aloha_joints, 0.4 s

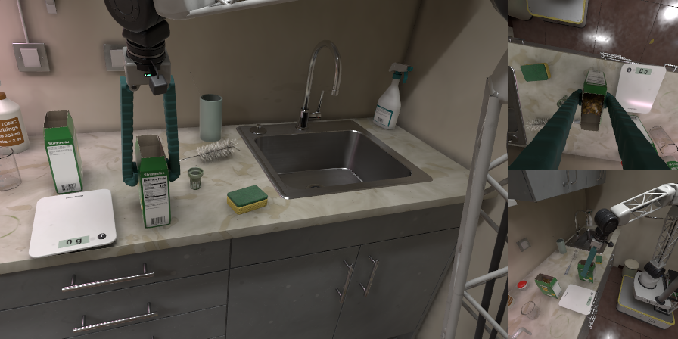R joints -44 6 98 -13 63 45, 638 439 1028, 31 1 -95, -5 100 0, 66. Torso joints 178. Camera -115 461 1471, 81 -30 -50, -31 -95 8
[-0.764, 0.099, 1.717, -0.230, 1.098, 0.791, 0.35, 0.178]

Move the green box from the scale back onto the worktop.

[-0.765, 0.100, 1.717, -0.230, 1.097, 0.792, 0.44, 0.178]
